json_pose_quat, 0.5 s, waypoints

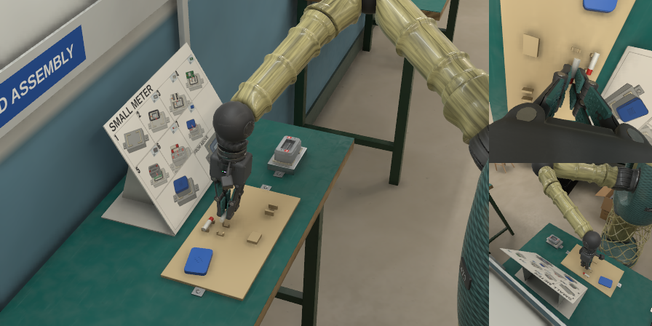R 628 -358 857, 7 -3 -100, 91 -41 8, 9. Camera 612 989 1936, -1 -81 -58, -100 2 -1
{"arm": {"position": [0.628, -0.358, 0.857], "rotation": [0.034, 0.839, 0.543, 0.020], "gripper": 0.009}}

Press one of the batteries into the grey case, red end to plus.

{"arm": {"position": [0.578, -0.446, 0.893], "rotation": [0.154, 0.827, 0.534, 0.086], "gripper": 0.007}}
